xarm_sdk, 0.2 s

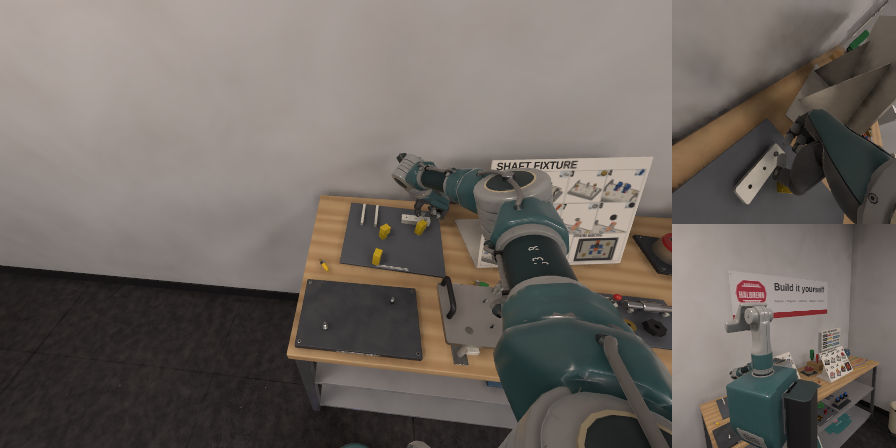R 603 -513 42, 1 0 -100, -20 -98 0, 5, tips 17 32 106, 18 62 108, 7 43 74, -10 40 66, -21 39 60. Base. Head -20 47. Camera 130 -33 664, 64 -23 -73, -34 -94 0
arm.set_servo_cartesian([603.1, -513.2, 42.5, 179.9, -0.7, -11.4])
arm.set_gripper_position(47)
arm.move_thumb(17.2, 32.1, 106.3)
arm.move_index(18.0, 61.5, 107.5)
arm.move_middle(6.6, 43.3, 74.2)
arm.move_ring(-9.8, 40.5, 66.1)
arm.move_little(-20.9, 38.8, 59.8)
base.move(0.0, 0.0, 0.0)
head.move(-20.0, 47.0)

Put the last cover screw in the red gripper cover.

arm.set_servo_cartesian([603.3, -512.8, 35.1, 180.1, -0.2, -11.3])
arm.set_gripper_position(49)
arm.move_thumb(17.2, 31.7, 106.2)
arm.move_index(18.0, 61.4, 107.4)
arm.move_middle(6.6, 43.4, 74.4)
arm.move_ring(-9.8, 40.6, 66.1)
arm.move_little(-20.6, 38.7, 59.8)
base.move(-0.1, -0.1, 0.0)
